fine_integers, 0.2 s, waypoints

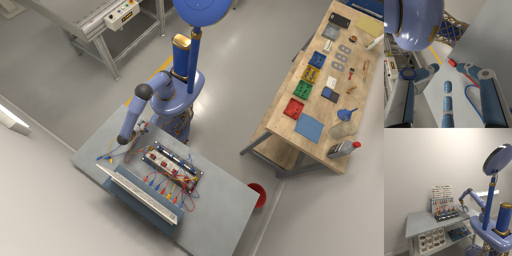R 382 25 77, -70 -14 -70, 71 3 -71, 40, tips 0 -28 147, 24 14 146, -24 14 146. Base. Camera 665 532 1315, -35 -15 -92, -54 84 7
38245,2479,7743,-17163,-18775,8544,3999,0,-2831,14675,2415,1374,14643,-2426,1376,14647,0,0,0

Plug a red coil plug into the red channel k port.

37232,1934,4558,-16227,-18774,8337,3948,0,-2840,14674,2508,1422,14684,-2499,1402,14670,12,30,-1
